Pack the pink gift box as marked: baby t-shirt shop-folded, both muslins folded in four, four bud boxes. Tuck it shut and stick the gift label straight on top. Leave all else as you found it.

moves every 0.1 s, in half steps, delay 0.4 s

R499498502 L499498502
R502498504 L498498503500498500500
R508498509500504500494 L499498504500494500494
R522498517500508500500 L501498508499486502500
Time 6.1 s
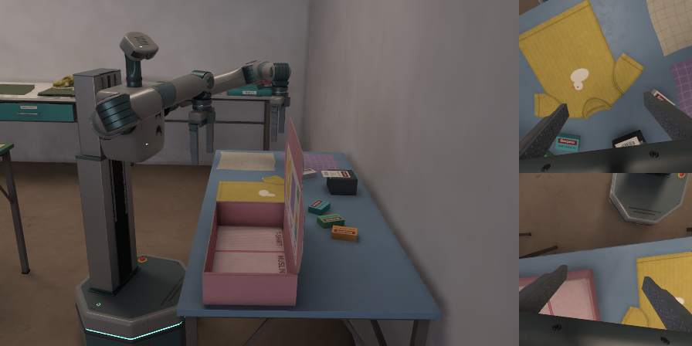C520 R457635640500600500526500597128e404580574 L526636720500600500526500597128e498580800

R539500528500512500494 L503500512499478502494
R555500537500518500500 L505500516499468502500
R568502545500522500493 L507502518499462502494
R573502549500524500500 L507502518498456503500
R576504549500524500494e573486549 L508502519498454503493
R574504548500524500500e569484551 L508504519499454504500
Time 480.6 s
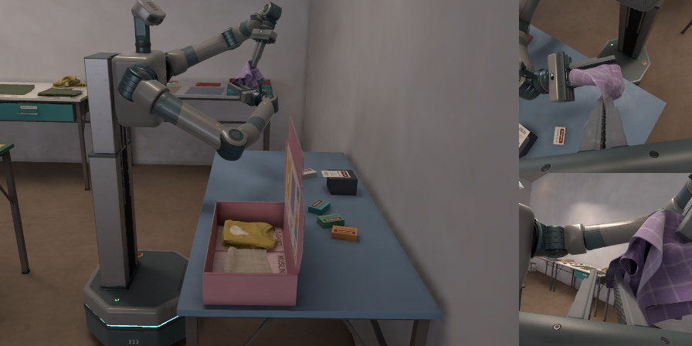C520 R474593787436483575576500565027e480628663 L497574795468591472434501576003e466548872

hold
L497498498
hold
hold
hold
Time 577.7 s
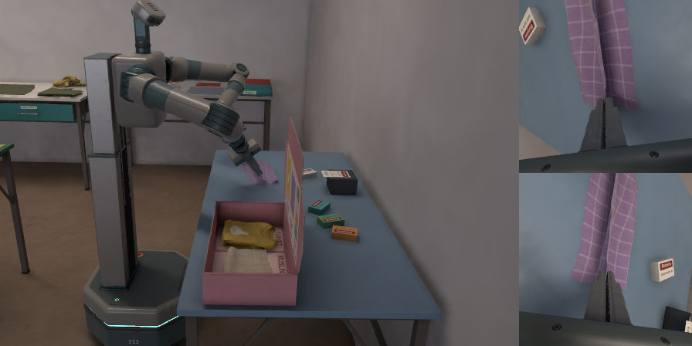C520 R508683734544578544581445517002e473597626 L496684793556583503419555483002e476593866

Re497510500
hold
hold
hold
hold
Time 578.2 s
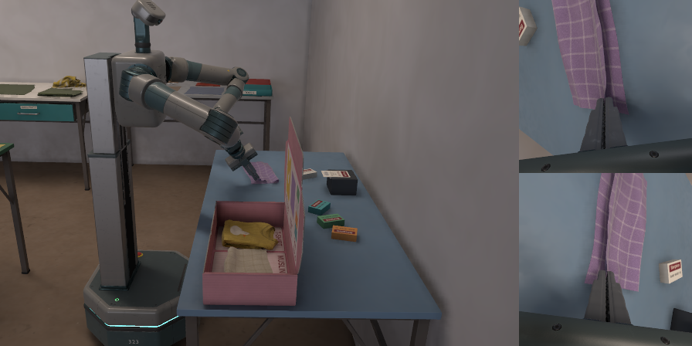C520 R505688734544578544581444517002e472602626 L493688793557582502419556483002e475598866

hold
R497496500500500500510 L497498500500500500510
R497496500500500500507 L497496500500500500507
hold
R496496499500500500506 L497494500500500500506
R496494499500500500508 L497494500500500500508
hold
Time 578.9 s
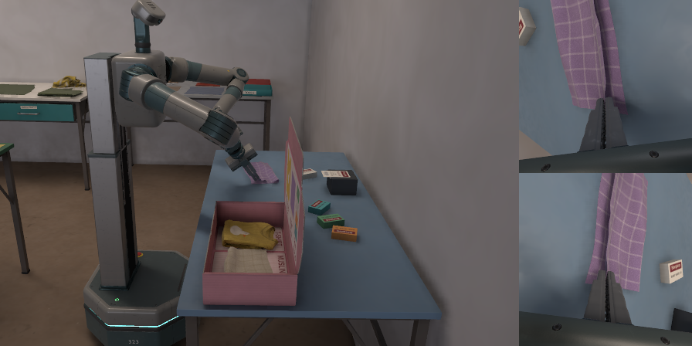C520 R505688734544578544581444517012e471603626 L493688793557582502419556483012e475598866

L496496499
hold
R497498500
hold
hold
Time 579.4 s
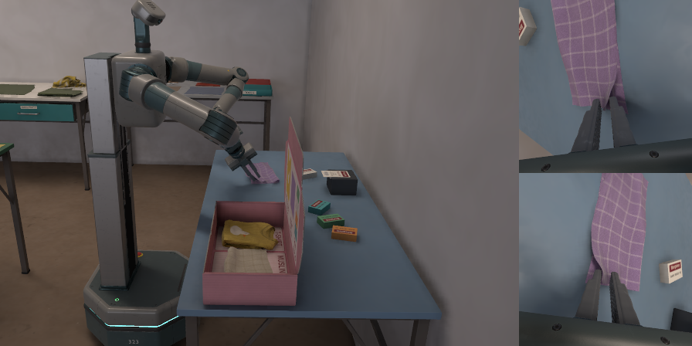C520 R505688734544578544581444517015e471602625 L492688793556582502419556483016e475598866

R493498499500500503500 L494498501502500501500
R487496500499500504503 L490498500499500504503
R476494499497502510500 L481494498499502512500
R465492496498502516506 L473492499498502516503
R455488496496504522500 L464486497496504522500e496462515
R454484494495504526506 L464482497493504525506
R461474498495504526500 L471474498495504526500
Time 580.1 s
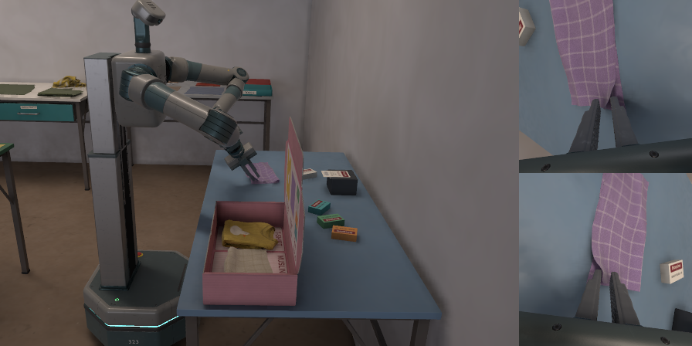C520 R504687733543579544582446517018e471602625 L491688793555583502418555483019e475598866

R473466499495504526507 L480466500495504526506
R483456499496504525500e521428519 L488458499496504525500
R491452498494502524507 L496452499496502525508
R496448499496502522500 L502448501496502522500
R497448500497502520506 L504448501497502520506e489430514
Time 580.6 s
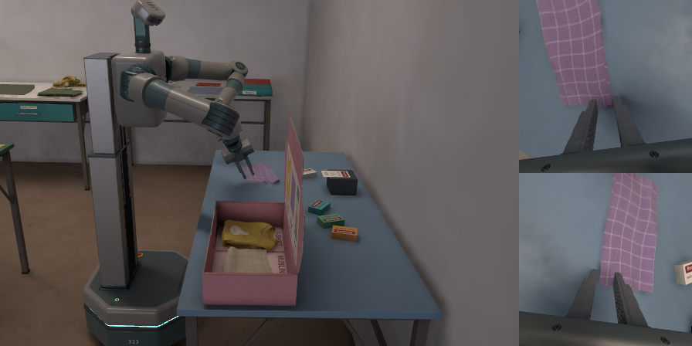C520 R496684733531586541590460516034e473596626 L485684792541591498410541484034e474591869

R502450501497504520500 L510450500497504520500
R507452501497504520506 L514450501497504520506
R513454500497504520500 L520454500497504520500
R514456501498504519505 L523456500498504519505
R517460501498504516500 L523460500498504516500
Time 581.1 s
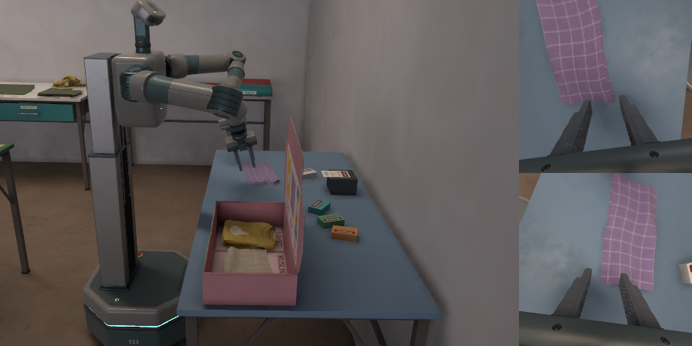C520 R495675733518591537596475515047e477581629 L485675793526596495404525485048e472578873

R516466502499502514500e507470518 L523464500497502513500
R512476501499502512500 L517474501497502510500
R509482502 L513482500
hold
L502496501
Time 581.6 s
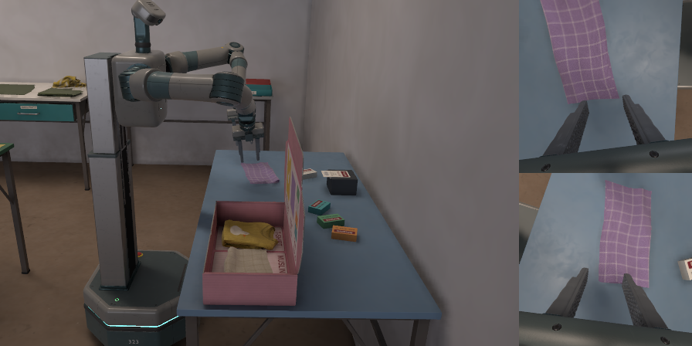C520 R498666733506593535599489513058e478571631 L490666793512599493401512487059e470567875

L500498500502500501500
hold
hold
L497498500
hold
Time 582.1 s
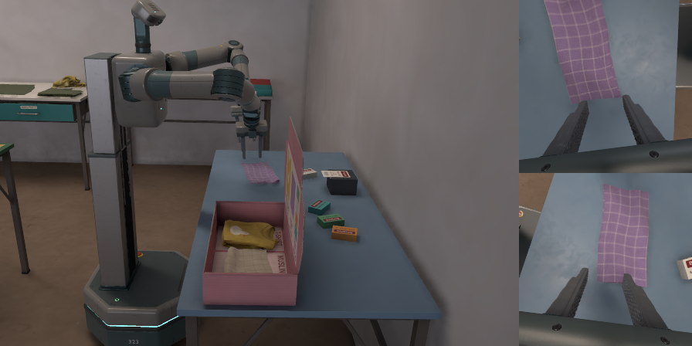C520 R500663733502594535599493512058e478568633 L492663793509599492401508488059e469564875

hold
hold
L497498500
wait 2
R494498501500502500503 L501498498497504500503
R493496502500508503504 L510496497497508500504
R488494506500516503500 L522496494496516502500e502496497
R485494509499524504503 L532494492495522504503
R480494512498530506500 L543492487491530505500
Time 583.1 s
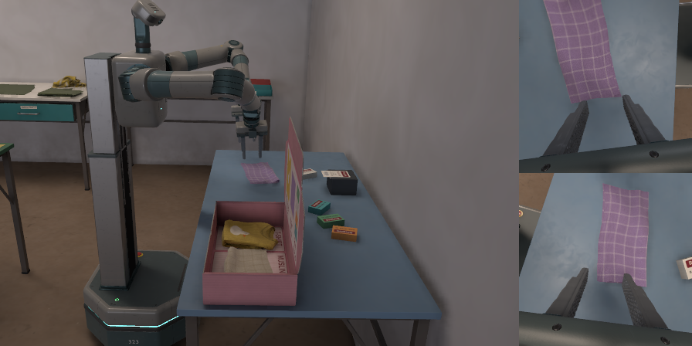C520 R500663733503594535599493512058e478568633 L492663793508599492401507488059e469564875

R479494517498536506500 L549492485488536506500
R478494521499538507500 L551494484488540506500
R479496524501540506505 L550496481488540506505
R480496525499540504500 L548498477488540506500
R482498527500540503500e517502533 L545498474488540506500
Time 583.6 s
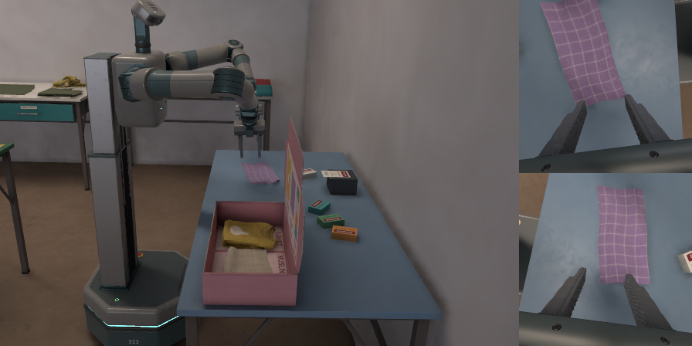C520 R498663734504594534600495500065e479567634 L497663792505599488400505499066e469564875

R484498531500540503500 L540498471488542506500e527524468
R487500533500540503505 L538498471488542506505e529522462
R491502534499542502500 L533500467488542506500e531526460
R493506535499542502500 L530506468488540506500
R496508535500542500500 L527508465488540506500
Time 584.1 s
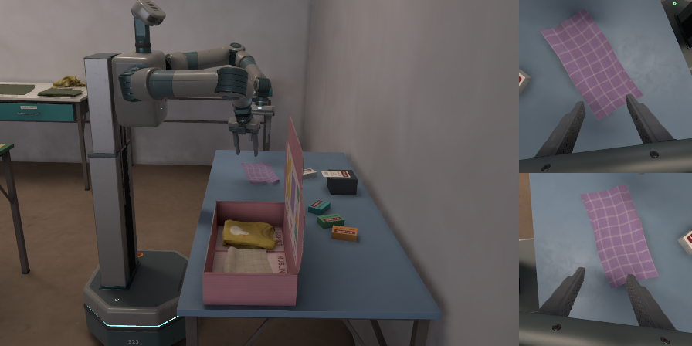C520 R494662739510594531596499473070e482567639 L508662788495598480404501527071e472568872

R499512534500540500505 L523512467489540507505
R503514535500540500500 L519514466491540505500
R507514536500540500503 L516514467492540507503
R509518535500542500500 L511518466492540507500
R509520535500542500503e518526565 L509520466491542508500
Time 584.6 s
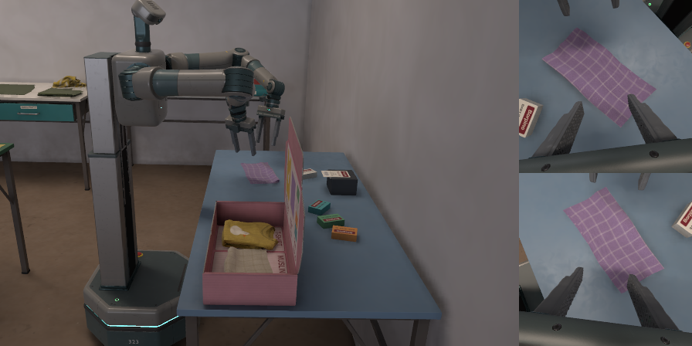C520 R492663746517595527584500446075e486569649 L515663782483595474416500554076e478573865

R510522533499542502500 L505522468492542507500
R511524531499540502503 L503524470494542508506
R512524530499542502500 L502524471495542506500e527530422
R515528527500542500503 L498528473497542508503
R514530524500542500500 L496532476498542506500
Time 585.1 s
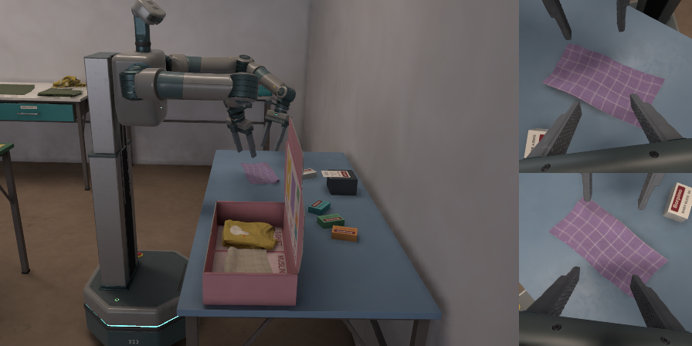C520 R494667753524595520564500424086e491575660 L519667775471592475435500576084e484581853

R516536522500540500500 L494536478498540506500
R515534519500538500500 L493534479498538503500
R514532518500534500503 L493532482499534502503
R509526512500526500500 L494526488499526502500
R505516506500518500500 L495518494500518500500
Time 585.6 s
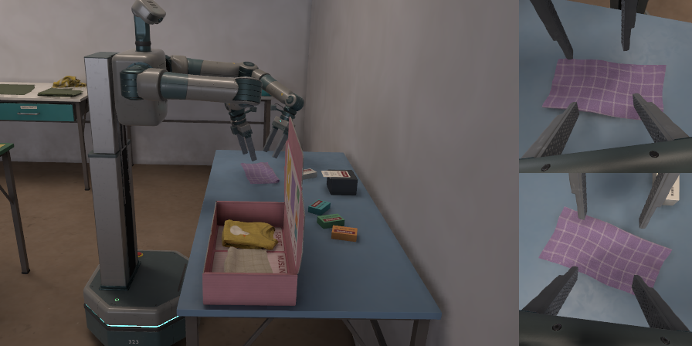C520 R497672760527595512539500408092e493581673 L519672769459589483461500592093e489588839

R502508504500510500500 L495508496
hold
L497500498500502500500
hold
hold
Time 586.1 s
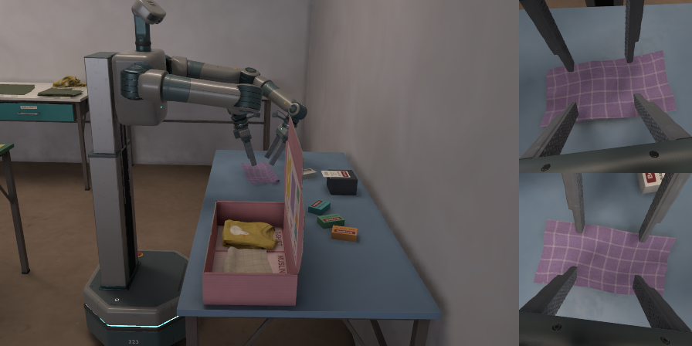C520 R500679763529596505517500402095e494588680 L519679766453588491483501599096e491593828

hold
hold
hold
L498498499
hold
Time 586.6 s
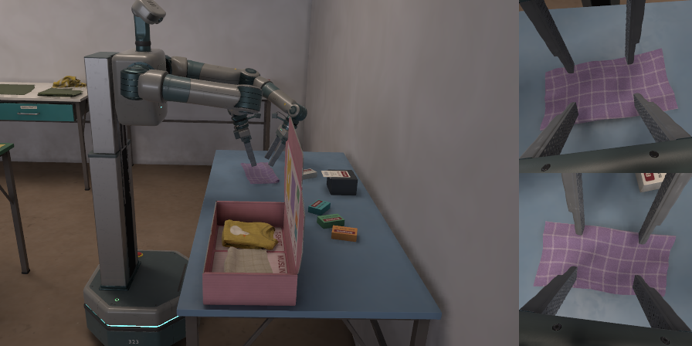C520 R500679763529596505515500401095e494589681 L519680766453588492485501599096e491593827

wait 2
R498502499 L498500499
R498506499 L498504499
R498516499500502500500 L497514500
R497524500 L497522500500502500500
R496532502 L497530500
R496536502500502500500 L497534500
R497536500500504500500 L497534500501502498500
R497534500 L497532500501504498500
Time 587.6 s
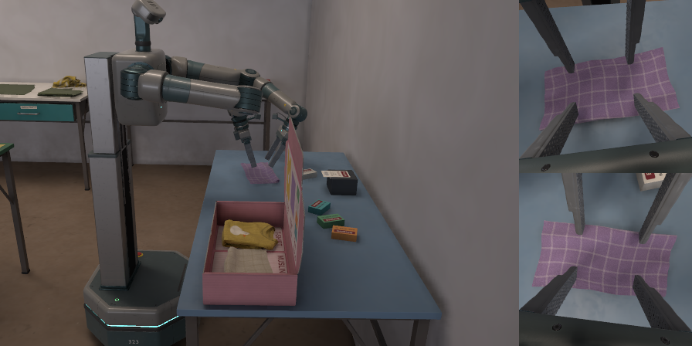C520 R500681763529596505515500401095e494590681 L519681766453588492485501599096e491594827

R497526500 L497522500
R497518500 L497514500
L497508500
hold
hold
